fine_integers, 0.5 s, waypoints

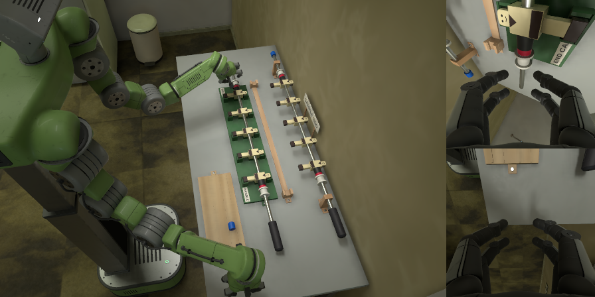R 460 -469 137, 0 2 -100, 100 1 0, 41, tips 19 -29 146, 18 29 147, -18 29 146, -18 -29 146. L 600 488 100, 35 51 -79, -91 0 -40, 41, tips 18 28 147, 18 -28 147, -18 -28 146, -18 28 147. Base. Camera 372 -698 1231, 9 56 -82, 99 -17 -1
45967,-46853,13684,-22018,-22200,-221,4132,1850,-2852,14648,1842,2880,14650,-1842,2875,14618,-1842,-2876,14649,60027,48808,10046,-18561,16460,1113,4092,1830,2848,14681,1842,-2844,14657,-1842,-2765,14648,-1842,2785,14669,0,0,0

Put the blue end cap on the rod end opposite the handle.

45986,-46869,13658,-22016,-22197,-220,4155,1843,-2825,14643,1842,2914,14643,-1842,2884,14613,-1842,-2902,14640,60031,48790,10061,-18559,16458,1115,4104,1814,2866,14702,1842,-2830,14662,-1842,-2775,14655,-1842,2761,14656,2193,5812,570
